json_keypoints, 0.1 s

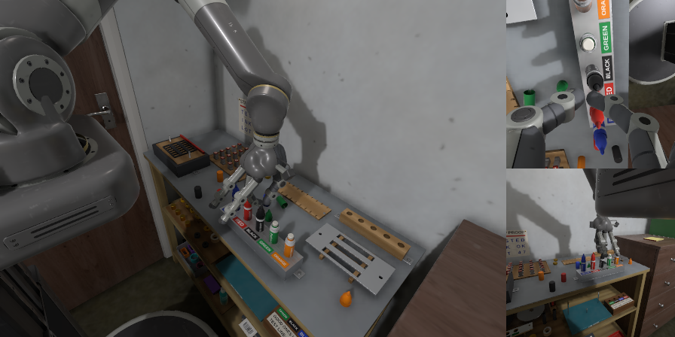R 445 -71 140, -3 0 -100, -98 21 3, 1, tips 0 -20 176, 30 125 157, 0 5 175, -30 124 157. Base. Camera 79 -430 584, 57 61 -55, 74 -67 2
{"arm": {"points": [448.8, -71.9, 260.3, 455.7, -73.6, 140.1, 435.2, -69.2, 140.7], "thumb": [0.0, -19.5, 176.2], "index": [30.3, 124.6, 156.9], "middle": [0.0, 4.7, 175.2], "ring": [-30.3, 124.3, 157.0]}, "base": [0.0, 0.0, 0.000]}

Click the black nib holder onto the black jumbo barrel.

{"arm": {"points": [447.8, -73.3, 258.0, 454.9, -75.3, 137.7, 433.7, -70.8, 138.3], "thumb": [0.0, -11.9, 173.2], "index": [30.3, 122.9, 158.5], "middle": [0.0, 2.7, 173.7], "ring": [-30.3, 122.5, 158.4]}, "base": [0.0, 0.0, -0.001]}
